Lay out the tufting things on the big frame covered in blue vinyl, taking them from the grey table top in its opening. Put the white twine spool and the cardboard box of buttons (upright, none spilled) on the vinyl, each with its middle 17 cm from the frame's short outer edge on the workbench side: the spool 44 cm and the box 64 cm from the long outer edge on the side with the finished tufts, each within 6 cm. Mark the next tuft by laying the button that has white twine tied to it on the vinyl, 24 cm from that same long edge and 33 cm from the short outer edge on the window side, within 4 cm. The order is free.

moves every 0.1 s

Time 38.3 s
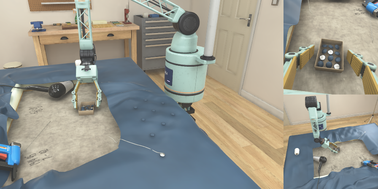C526 R422647519508566425401500490110e429474585

R500500500
hold
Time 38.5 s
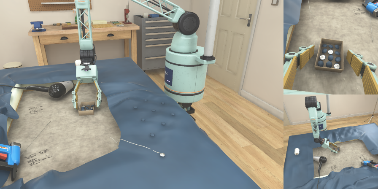C526 R422647519508565425401500490106e429474585

hold
hold
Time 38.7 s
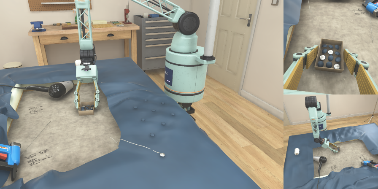C526 R422647519508565425401500490085e429474585

hold
hold
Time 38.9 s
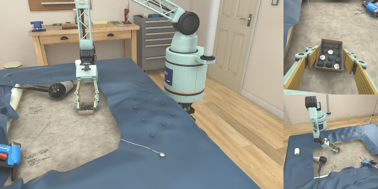C526 R422647519508565425401500490078e429474585

R500500500500500500496
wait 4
R500493500
